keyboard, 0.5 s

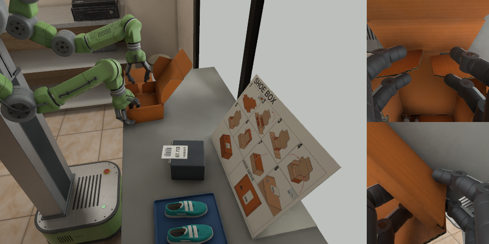R -239 637 815, 16 98 12, -49 19 -85, 12, tips 18 -15 144, 18 13 143, -18 13 145, -18 -7 142. L -234 578 1055, 3 99 -12, 98 0 20, 48, tips 18 32 147, 18 -32 147, -18 -29 146, -18 29 146. Base. Camera 658, -1 63 78, 100 2 0

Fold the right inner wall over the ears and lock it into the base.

R> x12 ring 0 -1 1 L> d1 r14 s1 k2 q1 l1 z7 thumb 0 4 0 index 0 -4 0 middle 0 -3 -1 ring 0 -3 -1
